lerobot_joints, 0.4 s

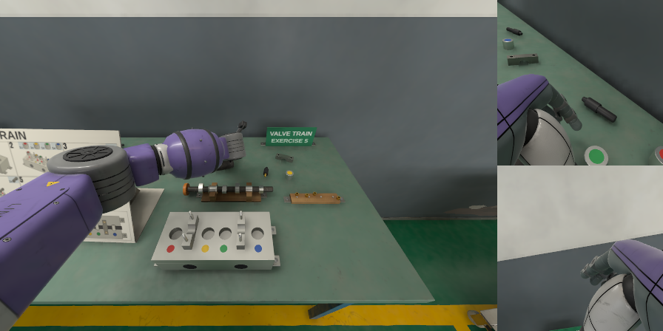R joints 63 85 38 111 104 -90 61, 345 -349 539, 45 63 -63, 89 -34 30, 96, tips 15 -12 123, 21 106 124, 4 106 125, -13 107 122. L joints 103 16 -96 68 27 -76 151, 719 97 51, 60 -21 -77, -34 -94 -1, 34, tips 15 -13 125, 15 -80 126, 6 -44 75, -10 -40 66. Torso joints 418. Base. Head 0 42. Camera 174 0 465, 74 0 -67, 0 -100 0
{"right_j1.pos": 63.4, "right_j2.pos": 84.8, "right_j3.pos": 38.3, "right_j4.pos": 110.6, "right_j5.pos": 104.0, "right_j6.pos": -90.3, "right_j7.pos": 61.3, "right_grip.pos": 100, "right_thumb_x.pos": 14.9, "right_thumb_y.pos": -12.0, "right_thumb_z.pos": 123.1, "right_index_x.pos": 21.1, "right_index_y.pos": 105.6, "right_index_z.pos": 124.2, "right_middle_x.pos": 3.9, "right_middle_y.pos": 106.3, "right_middle_z.pos": 125.3, "right_ring_x.pos": -12.5, "right_ring_y.pos": 106.7, "right_ring_z.pos": 121.6, "left_j1.pos": 103.1, "left_j2.pos": 16.1, "left_j3.pos": -95.6, "left_j4.pos": 67.8, "left_j5.pos": 26.7, "left_j6.pos": -76.4, "left_j7.pos": 151.1, "left_grip.pos": 35, "left_thumb_x.pos": 14.8, "left_thumb_y.pos": -13.0, "left_thumb_z.pos": 124.7, "left_index_x.pos": 15.1, "left_index_y.pos": -80.2, "left_index_z.pos": 125.6, "left_middle_x.pos": 6.0, "left_middle_y.pos": -43.6, "left_middle_z.pos": 74.7, "left_ring_x.pos": -9.9, "left_ring_y.pos": -40.2, "left_ring_z.pos": 66.4, "t1.pos": 418.2, "forward.pos": 0.0, "left.pos": 0.0, "turn_left.pos": 0.0, "pan.pos": -0.1, "tilt.pos": 42.3}

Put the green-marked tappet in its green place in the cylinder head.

{"right_j1.pos": 63.4, "right_j2.pos": 85.0, "right_j3.pos": 38.3, "right_j4.pos": 110.5, "right_j5.pos": 104.1, "right_j6.pos": -90.2, "right_j7.pos": 61.2, "right_grip.pos": 100, "right_thumb_x.pos": 14.9, "right_thumb_y.pos": -12.0, "right_thumb_z.pos": 123.1, "right_index_x.pos": 21.1, "right_index_y.pos": 105.6, "right_index_z.pos": 124.3, "right_middle_x.pos": 3.9, "right_middle_y.pos": 106.3, "right_middle_z.pos": 125.3, "right_ring_x.pos": -12.6, "right_ring_y.pos": 106.7, "right_ring_z.pos": 121.6, "left_j1.pos": 101.4, "left_j2.pos": 11.2, "left_j3.pos": -97.4, "left_j4.pos": 57.5, "left_j5.pos": 26.7, "left_j6.pos": -70.7, "left_j7.pos": 151.0, "left_grip.pos": 35, "left_thumb_x.pos": 15.0, "left_thumb_y.pos": -13.5, "left_thumb_z.pos": 124.7, "left_index_x.pos": 15.2, "left_index_y.pos": -80.7, "left_index_z.pos": 125.7, "left_middle_x.pos": 5.9, "left_middle_y.pos": -43.0, "left_middle_z.pos": 74.2, "left_ring_x.pos": -9.9, "left_ring_y.pos": -39.5, "left_ring_z.pos": 65.9, "t1.pos": 417.6, "forward.pos": -0.1, "left.pos": 0.0, "turn_left.pos": 0.0, "pan.pos": -0.1, "tilt.pos": 42.3}
